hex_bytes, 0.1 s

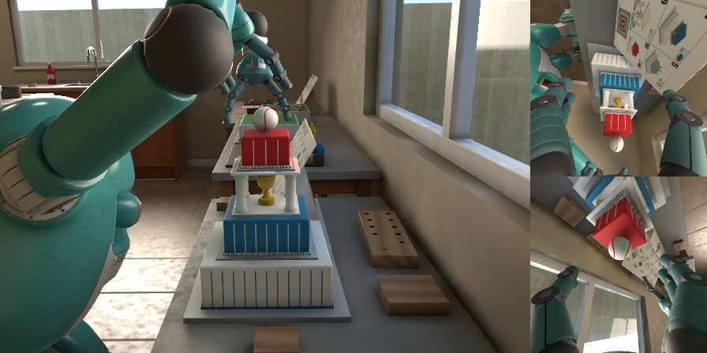R -21 57 881, 35 84 40, -81 6 59, 115, tips 0 -67 146, 12 65 148, -12 65 147. L -22 154 1146, 3 91 -42, 100 0 7, 126, tips 0 73 146, 12 -72 147, -12 -72 147. Base. Camera 474, 0 26 97, 100 2 0

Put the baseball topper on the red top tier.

7827F0733800800800000800800800800800800800800800800800800800800800000800800800800800800800800800800800800
